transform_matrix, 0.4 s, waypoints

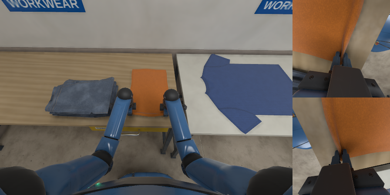R 515 -126 815, 9 0 -100, 100 -2 9, 12. L 522 105 815, 9 0 -100, -100 2 -9, 13. Base. Head 0 55. Camera 101 0 1585, 58 0 -82, 0 -100 0
right matrix: 0.018 0.996 0.093 0.515 1.000 -0.018 -0.002 -0.126 0.000 0.093 -0.996 0.815; gripper: 0.012
left matrix: -0.018 -0.996 0.088 0.522 -1.000 0.018 -0.005 0.105 0.003 -0.088 -0.996 0.815; gripper: 0.013
base: 0.000 0.000 0.000
head: 0.000 0.958

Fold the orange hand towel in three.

right matrix: 0.018 0.996 0.088 0.520 1.000 -0.018 -0.002 -0.125 0.000 0.088 -0.996 0.812; gripper: 0.006
left matrix: -0.018 -0.996 0.087 0.526 -1.000 0.017 -0.005 0.106 0.003 -0.087 -0.996 0.811; gripper: 0.008
head: 0.002 0.959
